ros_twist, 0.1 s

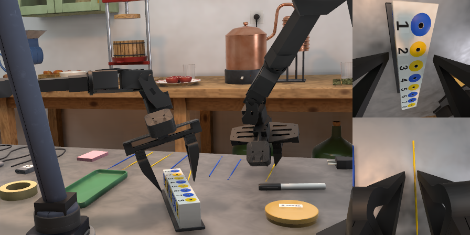R 482 -325 813, 49 -18 -85, -20 -98 9, 18. L 254 -132 842, -8 -28 -96, 27 -93 25, 65. Camera -561 -256 1113, 97 14 -18, 14 -99 -4

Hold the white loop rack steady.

right_twist: {linear: {x: -0.002, y: 0.003, z: -0.003}, angular: {x: 0.00, y: 0.00, z: 0.00}}
right_gripper: {position: 0.000}
left_twist: {linear: {x: 0.001, y: -0.002, z: -0.005}, angular: {x: 0.00, y: 0.00, z: 0.00}}
left_gripper: {position: 0.045}
